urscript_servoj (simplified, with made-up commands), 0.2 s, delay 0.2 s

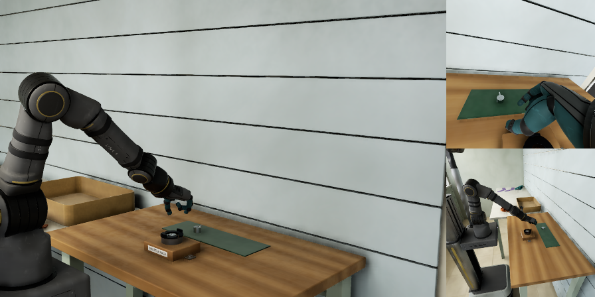R joints 90 16 78 131 47 0 -21, 495 -44 94, 30 46 -84, 83 -55 0, 21, tips 13 16 105, 13 62 105, 6 36 63. Torso joints 540. Base. Camera -426 -1062 488, 73 67 -16, 68 -74 0
servoj([1.5662, 0.2827, 1.3629, 2.2856, 0.8171, -0.0057, -0.3614])
rq_move(190)
set_thumb([0.013, 0.016, 0.105])
set_index([0.013, 0.062, 0.105])
set_middle([0.006, 0.036, 0.063])
set_torso([0.540])
set_base([0.000, 0.000, 0.0000])

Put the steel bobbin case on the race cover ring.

servoj([1.1118, 0.2924, 1.1757, 2.2923, 1.2266, -0.5303, -0.2141])
rq_move(189)
set_thumb([0.013, 0.016, 0.104])
set_index([0.013, 0.063, 0.105])
set_middle([0.005, 0.036, 0.063])
set_base([0.000, 0.000, -0.0002])
